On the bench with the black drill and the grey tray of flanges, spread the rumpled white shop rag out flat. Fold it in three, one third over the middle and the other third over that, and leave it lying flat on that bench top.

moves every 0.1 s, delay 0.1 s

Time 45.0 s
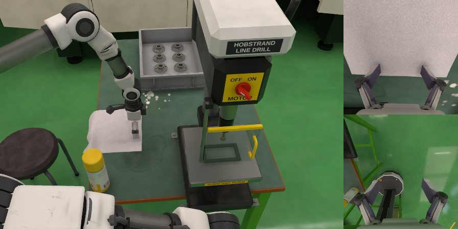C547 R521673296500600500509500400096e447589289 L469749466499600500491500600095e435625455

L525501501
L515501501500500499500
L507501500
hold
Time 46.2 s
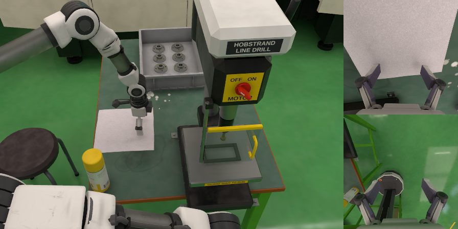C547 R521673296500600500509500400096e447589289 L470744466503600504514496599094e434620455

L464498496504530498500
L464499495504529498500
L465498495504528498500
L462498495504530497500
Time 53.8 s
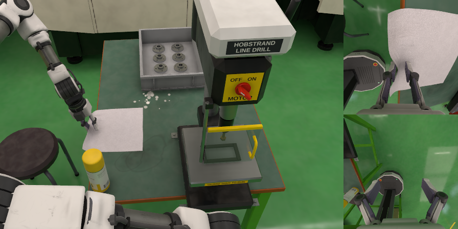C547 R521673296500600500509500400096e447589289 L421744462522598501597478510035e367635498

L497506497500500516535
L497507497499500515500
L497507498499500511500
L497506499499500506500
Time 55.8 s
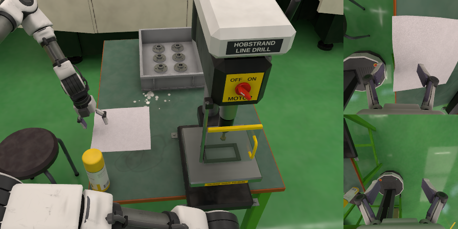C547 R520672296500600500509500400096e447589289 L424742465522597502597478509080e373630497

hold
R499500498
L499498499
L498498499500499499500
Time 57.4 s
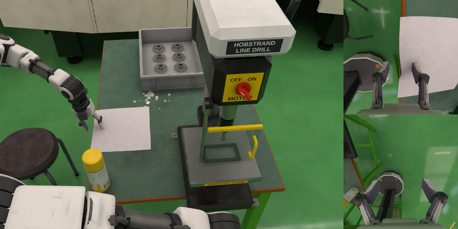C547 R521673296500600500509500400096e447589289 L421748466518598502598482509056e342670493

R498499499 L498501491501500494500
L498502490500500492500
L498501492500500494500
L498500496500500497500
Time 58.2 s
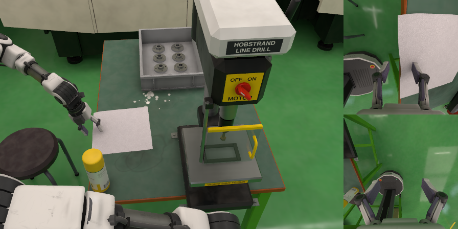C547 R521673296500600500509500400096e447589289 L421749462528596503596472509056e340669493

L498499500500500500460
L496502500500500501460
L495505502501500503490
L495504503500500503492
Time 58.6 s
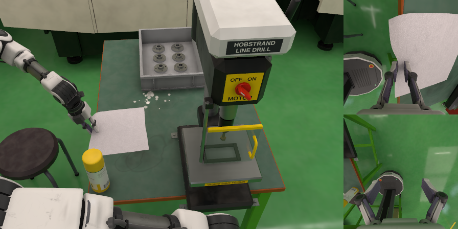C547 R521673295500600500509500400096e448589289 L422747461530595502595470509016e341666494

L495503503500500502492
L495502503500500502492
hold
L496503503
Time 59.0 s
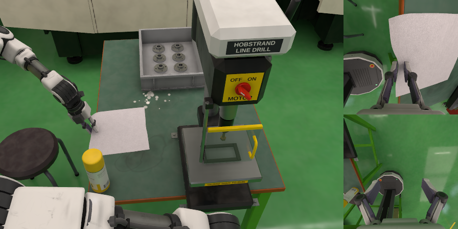C547 R521673296500600500509500400096e448590289 L421746461529596502595471508013e342663495

L496504503501499501493
L496504503501499501493
L496504503501500502494
L496505503501500502494
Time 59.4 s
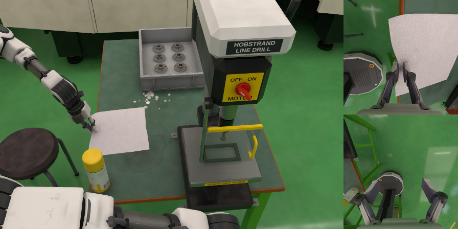C547 R521673296500600500509500400096e448589289 L421746461529596502595471509011e343662495

L496505503501500502495
hold
hold
L497495503500499503500
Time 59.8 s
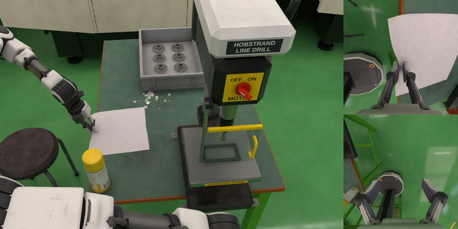C547 R521673296500600500509500400096e448589289 L421746461529596502595471508010e342663495

L495492505500499505500
L494494505500499505500
hold
hold
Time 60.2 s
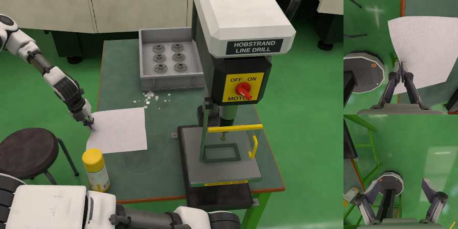C547 R521673296500600500509500400096e447589289 L421744463525597502596475510002e348655498

hold
hold
hold
hold
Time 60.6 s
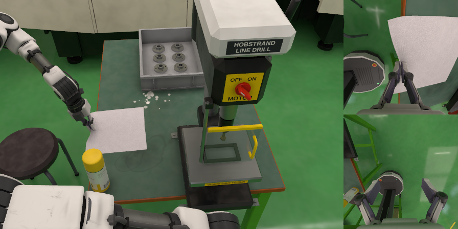C547 R521673296500600500509500400096e447589289 L420744462525597502596475510002e349653498

hold
L499496501500500501500
L499493502500500502500
L500490503500501503500e523473504
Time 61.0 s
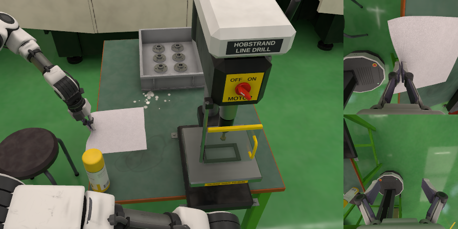C547 R521673296500600500509500400096e447589289 L421743463524597502597476510002e349653498

L501488502500501505500e534459503
L503487501499500506500e542453500
L504487499499500506500
L504489497499500505500
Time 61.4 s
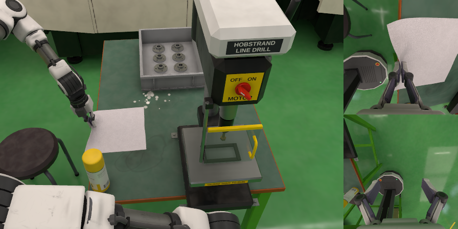C547 R521673296500600500509500400096e447589289 L422739463517598502598483509002e360640499

L503491496500500504500
hold
L499497499500500501500
hold
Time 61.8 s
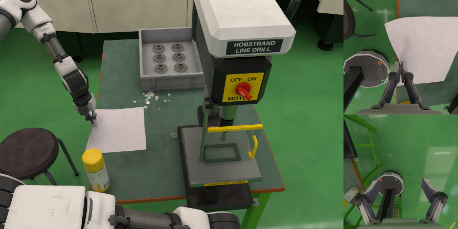C547 R521673296500600500509500400096e447589289 L424737462513599502599487509002e373628497

hold
hold
L499498499
L500497499500500502500
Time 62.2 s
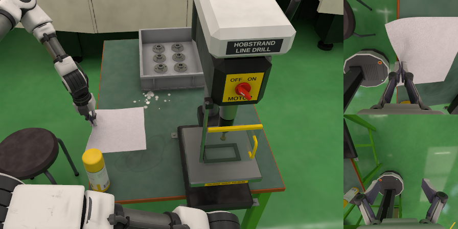C547 R521673296500600500509500400096e447589289 L423737462513599501599487509002e372628497

L505491500499500507500
L511485501499500512500
L519482501499500516500
L524484501499500517500
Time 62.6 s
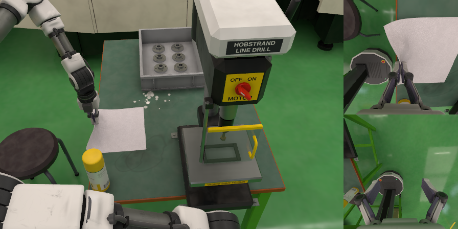C547 R521673296500600500509500400096e447589289 L426733463502600500600498509002e383619493

L526488501499500517500
L526492502498500516500
L525497502498500517500
L523500500498499515500
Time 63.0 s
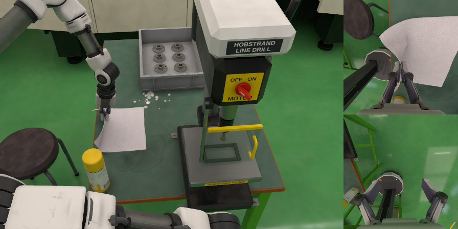C547 R521673296500600500509500400096e447589289 L437730464479598499597521509002e410606475

L515501498498499510500
hold
L498499498500500500500
L497498499
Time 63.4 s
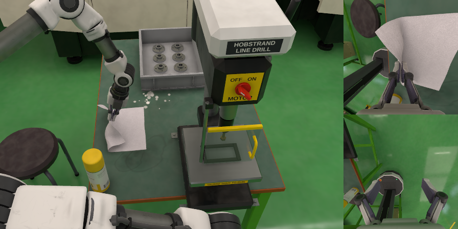C547 R521673296500600500509500400096e447589289 L442730464467594497594533509002e423609464

hold
hold
hold
hold
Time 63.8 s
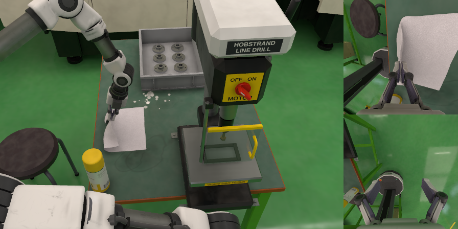C547 R521673296500600500509500400096e447589289 L442730464468595497594533509002e423609464

hold
hold
hold
L499499499
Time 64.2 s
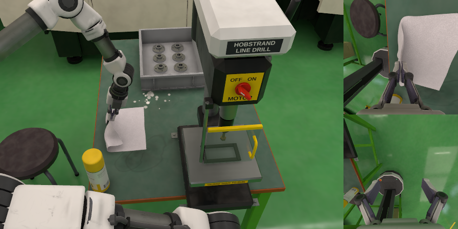C547 R521673296500600500509500400096e447589289 L442730464468595497594533509002e423609464

hold
hold
hold
hold
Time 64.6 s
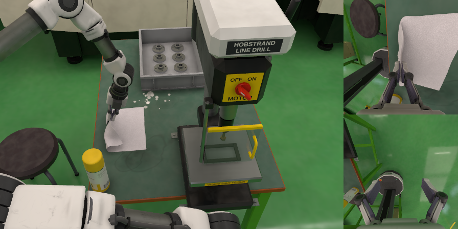C547 R521673296500600500509500400096e447589289 L442730464468595497594533509002e423609464

hold
hold
hold
hold
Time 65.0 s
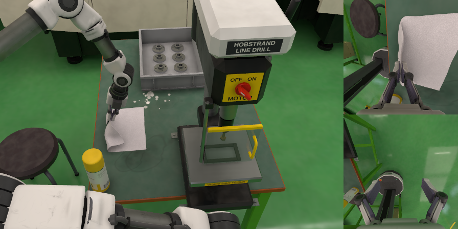C547 R521673296500600500509500400096e447589289 L442730464468595497594533509002e423609464

hold
hold
hold
hold
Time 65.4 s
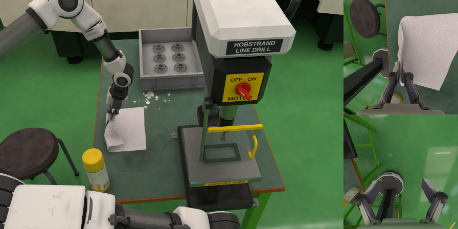C547 R521673296500600500509500400096e447589289 L442730464468595497594533509002e423609464

hold
hold
hold
hold
hold
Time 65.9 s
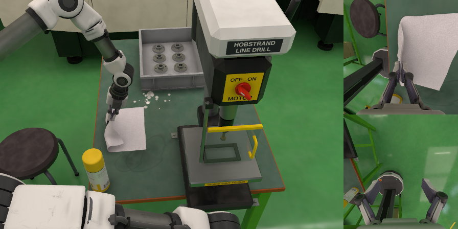C547 R521673296500600500509500400096e447589289 L442730464468595497594533509002e423609464

hold
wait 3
L488497500501500494500
L478497499502500487500
L470498497501500483500
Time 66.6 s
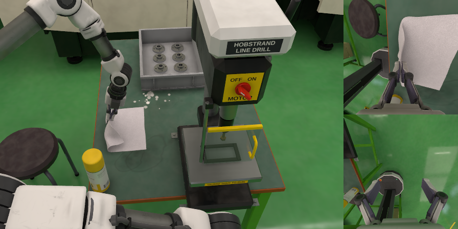C547 R521673296500600500509500400096e447589289 L440730464472596498596528509002e421608466

L469501495501500482500
L469507495501500483500
L471511495501500484500
L474515497502500485500
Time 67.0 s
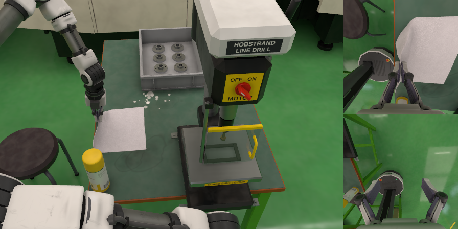C547 R521672296500600500509500400096e447589289 L428732463495600499599505510002e396610485

L477517497502500486500
L482518498502500488500
L487515498501500491500
L492509499
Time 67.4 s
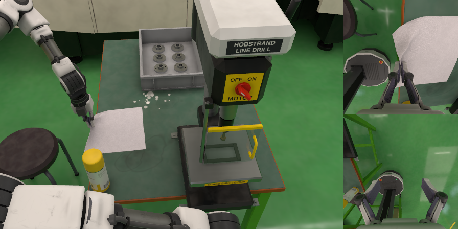C547 R521672296500600500509500400096e447589288 L420739462513599501599487510002e368631498

hold
hold
L499498500501500500500
hold
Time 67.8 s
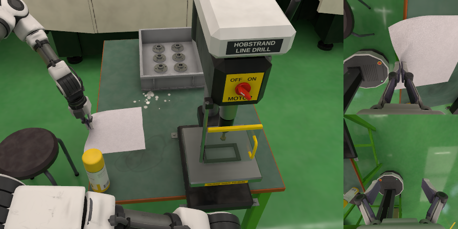C547 R521673296500600500509500400096e447589288 L419741461516599501598484510002e362638499

hold
hold
L498498500500500500540
L498498500500500500540
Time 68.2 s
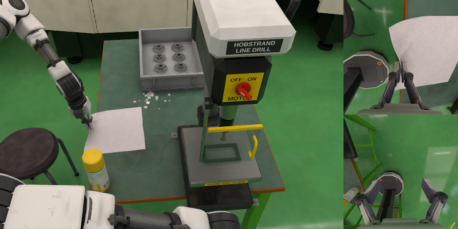C547 R521673296500600500509500400096e447589289 L419740462516599502598484510003e363637499

L498499500500500500540
L498499500500500500540
L499498500500500500535
hold
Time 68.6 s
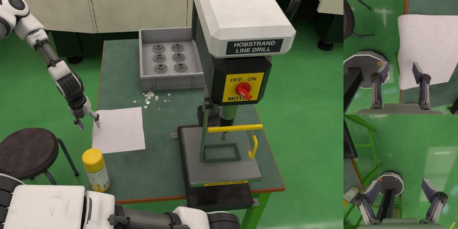C547 R521673296500600500509500400096e447589289 L419741462515599501598484510070e363637499

hold
hold
L499496500500500502500
L502491500500500505500
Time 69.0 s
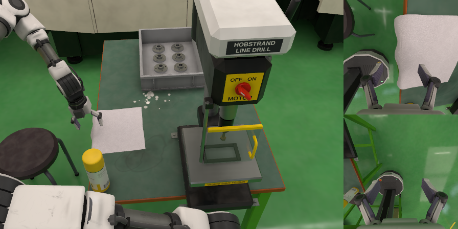C547 R521673296500600500509500400096e447589289 L419740462515599501598485510084e363637499

L509489500500500507500
L517491500499499507500
L528496501499498506500
L536500501499497505500
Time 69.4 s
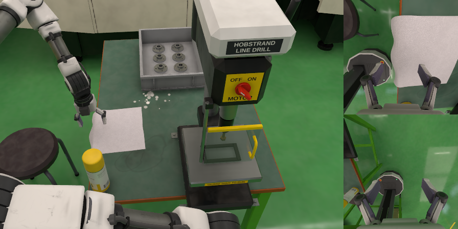C547 R521673296500600500509500400096e447589289 L424738462507600501599493511084e380623494

L539503500499497505500
L533505500499498504500
L525509500500499502500
L515515500
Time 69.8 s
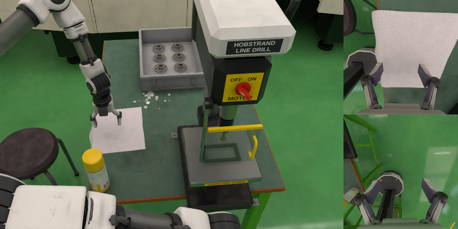C547 R521673296500600500509500400096e447589289 L439740463500600500599500514084e409613478

L508518500
L504517500
L502512499
hold
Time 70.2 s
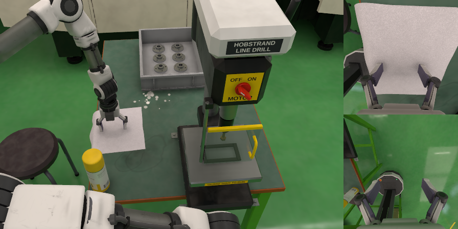C547 R521673296500600500509500400096e447589289 L442747463500600500599500514084e419616472

L498501499
hold
hold
hold
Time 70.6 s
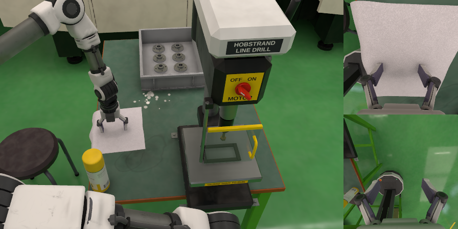C547 R521673296500600500509500400096e447589289 L443748463500600500599500514084e420618471

hold
hold
L498499498
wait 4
L499501498
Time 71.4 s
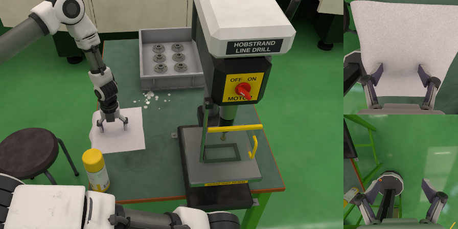C547 R521673296500600500509500400096e447589289 L442748463500600500599500514084e420618471

L499502498
L498502499
L502502498
L508501496
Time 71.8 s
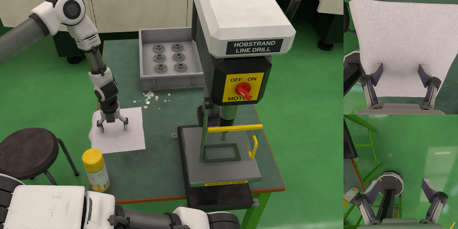C547 R521673296500600500509500400096e447589289 L443748463500600500599500514084e421618471

L513501492500501500500
L515501488500502500500
L515501485500503500500
L514501484500503499500
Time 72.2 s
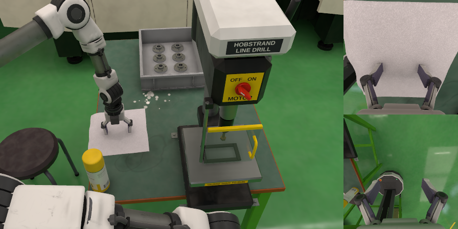C547 R521673296500600500509500400096e447589289 L448748460499600500599501513084e425618466

L513501486
L512501489500502499500
L509501493
L504501496
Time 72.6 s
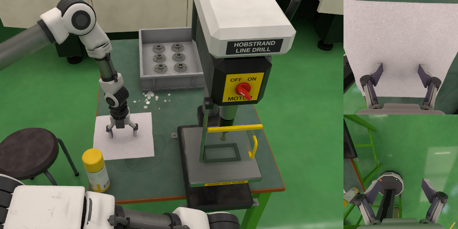C547 R521673296500600500509500400096e447589289 L454748455500600501600500509084e432618457

hold
hold
hold
L497491499500500500508
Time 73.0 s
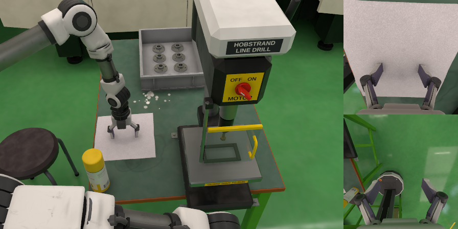C547 R521673296500600500509500400096e447589289 L455748455500600500600500509084e432618457

L494483500
L484483503500500497500
L474490505500500495500
L467496506500500494500
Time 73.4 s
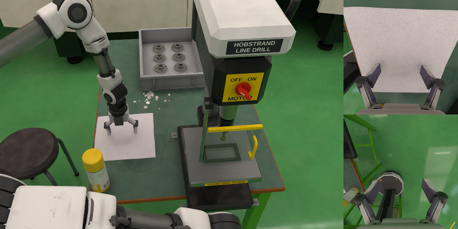C547 R521673296500600500509500400096e447589289 L451743456502600501600498509092e429614460

L464498506500500493500
L462498507501500492500
L463498507501500492500
L464499507501500492500
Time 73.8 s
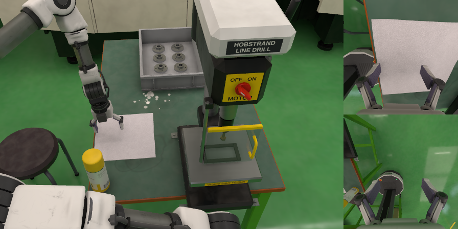C547 R521673296500600500509500400096e447589289 L437743459512599501599488509092e413615476

L468499506501500493500
L474498505501500495500
L484498503500500497500
hold
